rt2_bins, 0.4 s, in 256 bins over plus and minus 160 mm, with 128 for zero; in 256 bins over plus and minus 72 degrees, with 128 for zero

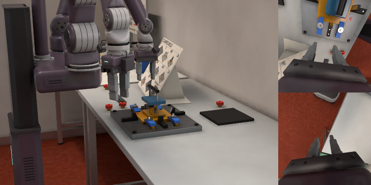R 108 -475 251, 0 0 -100, 87 49 0, 34. L 388 78 164, 0 -1 -100, -100 0 0, 52. Base. Camera -238 -1699 592, 31 92 -26, 95 -32 -1

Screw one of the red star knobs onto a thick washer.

0 128 128 128 128 128 128 162 117 216 110 129 128 129 114 128 128 128
